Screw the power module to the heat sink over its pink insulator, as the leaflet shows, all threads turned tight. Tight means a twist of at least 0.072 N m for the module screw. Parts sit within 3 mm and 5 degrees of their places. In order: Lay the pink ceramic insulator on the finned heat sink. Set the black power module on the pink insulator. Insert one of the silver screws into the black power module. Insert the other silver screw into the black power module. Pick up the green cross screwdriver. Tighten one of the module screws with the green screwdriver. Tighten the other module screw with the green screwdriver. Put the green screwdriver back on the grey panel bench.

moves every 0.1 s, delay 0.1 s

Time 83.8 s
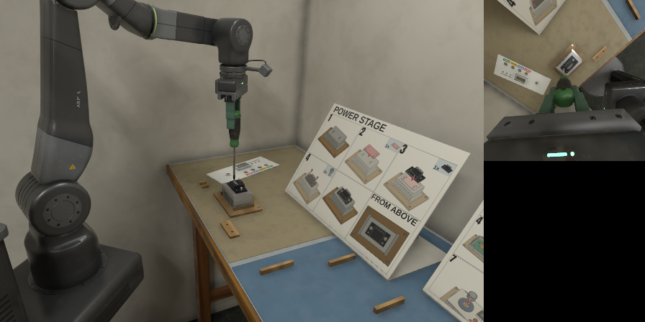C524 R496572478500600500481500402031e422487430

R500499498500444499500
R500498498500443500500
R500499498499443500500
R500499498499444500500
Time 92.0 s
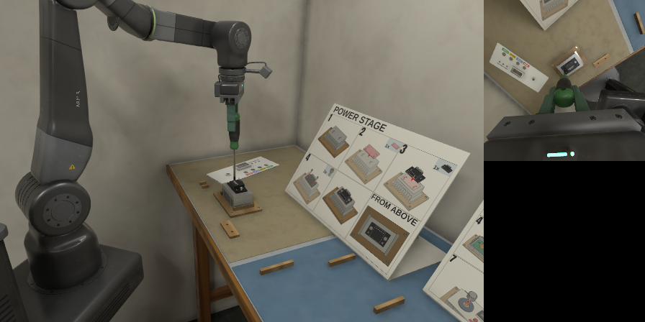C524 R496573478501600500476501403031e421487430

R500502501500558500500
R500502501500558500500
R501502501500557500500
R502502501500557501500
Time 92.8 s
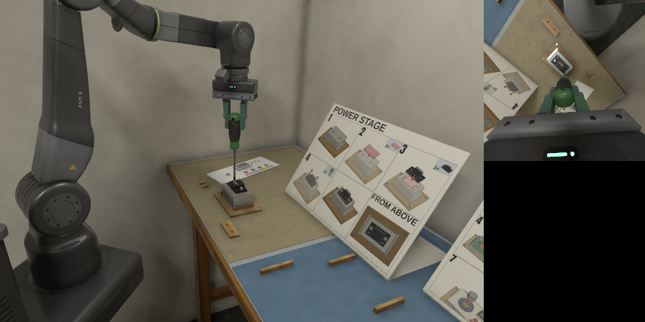C524 R498573479500600500407500537031e423488431

R499495500500509500500
R498495500500479500500
R497497500500455500500
R497499500500445499500
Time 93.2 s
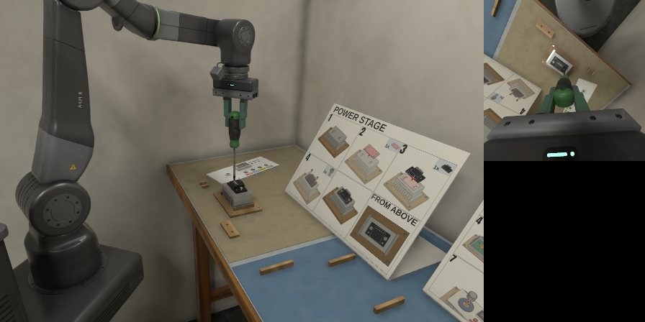C524 R498572479500600500405500532031e423487431

R497499500500444500500
R497499499500444500500
R497499499500443500500
R497499498500443500500
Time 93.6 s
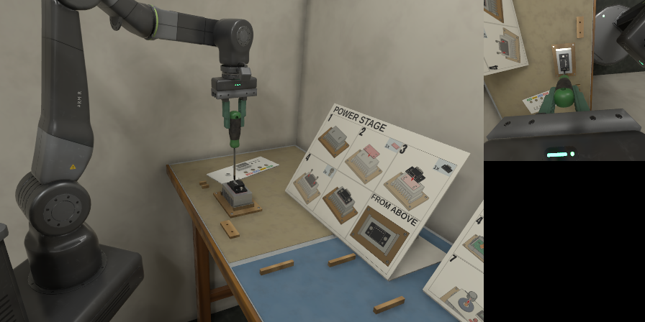C524 R497572479500600500413500450031e422487431

R497499498500444500500
R498499498500444500500
R499499498500443500500
R499500498499443500500
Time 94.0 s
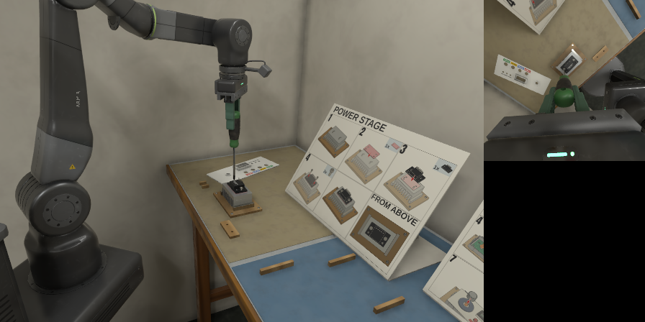C524 R496572478500600500481500402031e421487430

R499500497499444500500
R500499497500444500500
R501499498500443500500
R501499498500443500500
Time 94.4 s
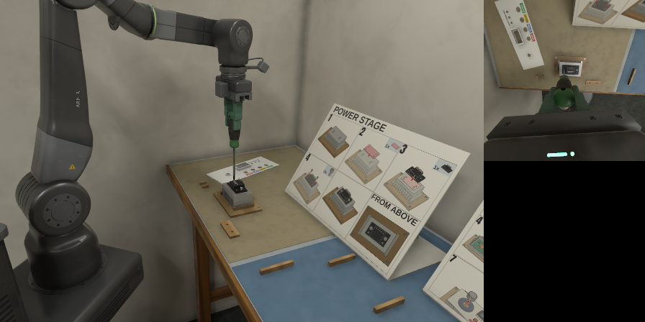C524 R496572477500600500561500421031e421487430

R501499498500444500500
R501499499500444500500
R501499500500443499500
R501499500500443499500
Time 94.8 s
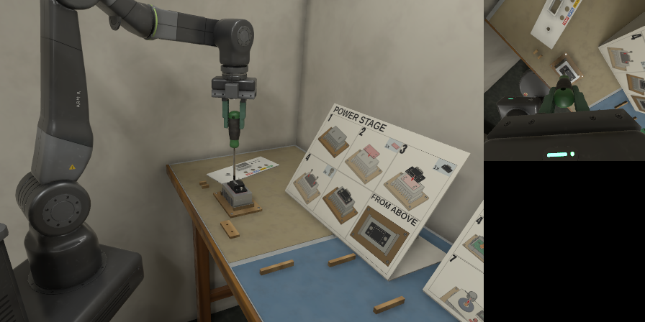C524 R497572477500600500600500495031e422487430

R501499500500444500500
R501500500500444500500
R501500501500447500500
R500503500500467500500
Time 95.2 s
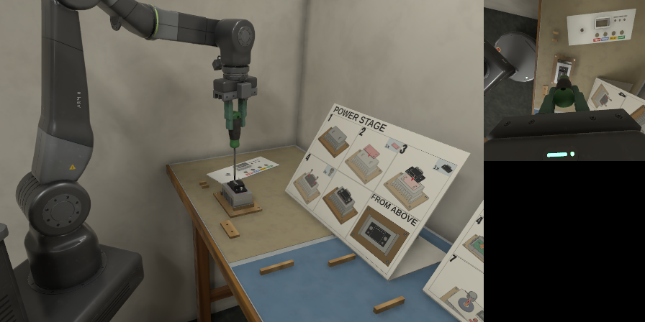C524 R498572477500600500570500571031e422487430

R499506500500492500500
R498504499500522500500
R498502498500545500500
R497502498500555500500
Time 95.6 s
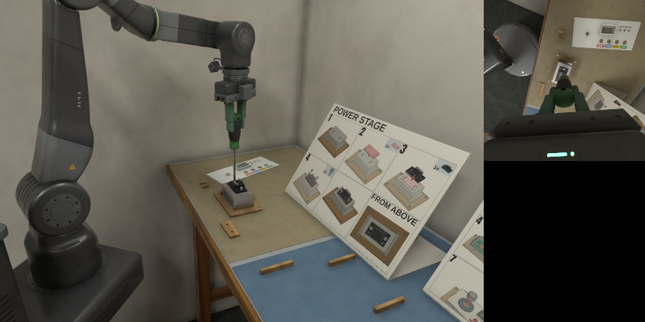C524 R498573477500600500573500568031e423487430

R497502499500557500500
R497502500500558500500
R497502500500558500500
R497502500500558500500
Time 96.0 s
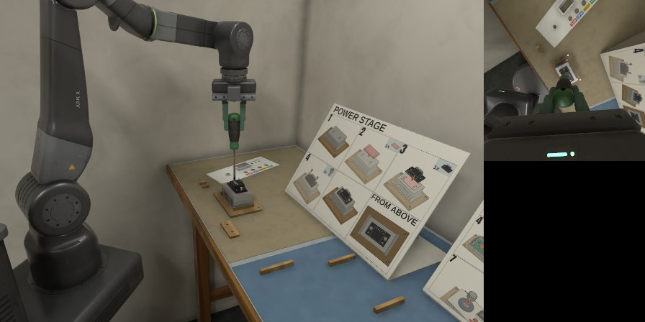C524 R497573477501600501600499490031e422487430

R498502501500558500500
R498502501500558501500
R498502501500557500500
R498502502500557500500
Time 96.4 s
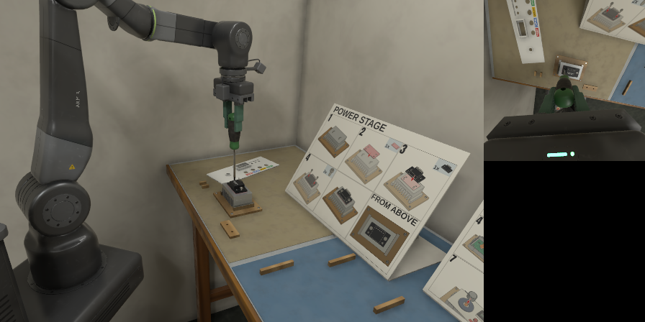C524 R496573477500600501558500418031e421487430

R499502502500558500500
R500502502500558500500
R500502502500558500500
R500502501500558500500
